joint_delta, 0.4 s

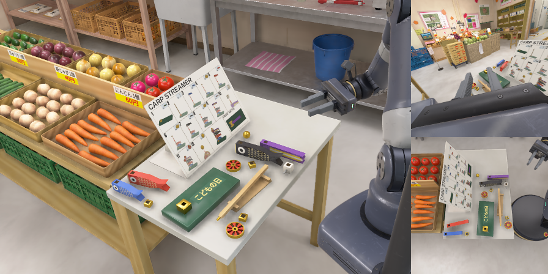R joints 38 34 110 65 98 25, 386 3 304, 22 97 -12, 97 -20 13, 35. Torso joints 487. Base. Camera -344 717 948, 72 -37 -59, -51 -85 -10

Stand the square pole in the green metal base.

R428555426421526427499
